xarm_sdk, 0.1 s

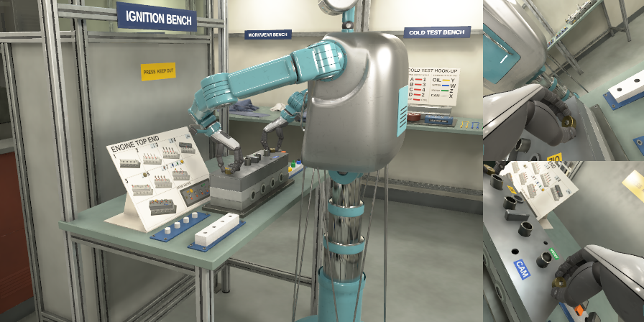R 373 -185 153, -1 0 -100, 94 34 -1, 18, tips 15 29 124, 24 60 126, 7 63 125. L 373 183 154, 0 0 -100, 96 26 0, 20, tips 14 -27 124, 23 -62 125, 7 -62 125. Base. Camera -383 1492 572, 46 -85 -25, -88 -47 0
right.set_servo_cartesian([373.1, -185.2, 153.5, -179.5, -0.4, 109.6])
right.set_gripper_position(159)
right.move_thumb(15.2, 28.9, 123.8)
right.move_index(24.1, 60.4, 125.6)
right.move_middle(6.7, 63.4, 125.4)
left.set_servo_cartesian([372.9, 182.9, 154.3, -179.9, 0.1, 105.2])
left.set_gripper_position(175)
left.move_thumb(14.4, -27.1, 124.2)
left.move_index(23.4, -61.6, 125.0)
left.move_middle(6.5, -62.0, 124.7)
base.move(0.0, 0.0, 0.0)

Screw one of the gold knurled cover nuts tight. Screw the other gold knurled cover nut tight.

right.set_servo_cartesian([374.1, -187.0, 152.5, -179.7, 0.0, 83.1])
right.set_gripper_position(28)
right.move_thumb(17.2, 38.4, 121.3)
right.move_index(23.1, 55.7, 124.2)
right.move_middle(6.4, 58.5, 123.7)
left.set_servo_cartesian([372.6, 183.7, 154.3, -179.7, -0.3, 79.2])
left.set_gripper_position(40)
left.move_thumb(15.4, -38.1, 121.3)
left.move_index(23.4, -58.6, 123.9)
left.move_middle(6.4, -57.8, 123.0)
